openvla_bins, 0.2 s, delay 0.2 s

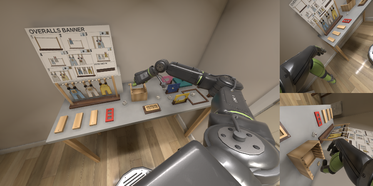R -6 -62 666, -18 20 96, -92 31 -24, 21, tips 17 22 106, 17 72 108, 6 44 74, -10 40 66, -21 39 59. L -571 270 186, 1 71 70, -11 70 -71, 96, tips 15 12 123, 21 -106 124, 4 -106 125, -13 -107 122, -28 -104 102. Base. Head -30 44. Camera 563, 0 -72 -69

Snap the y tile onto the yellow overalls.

147 124 136 109 146 142 56 128 128 128 128 128 128 128 128 128 128 128 128 128 128 128 128 128 128 128 128 128 255 128 128 128 128 128 128 128 128 128 128 128 128 128 128 128 128 128 128 128 128
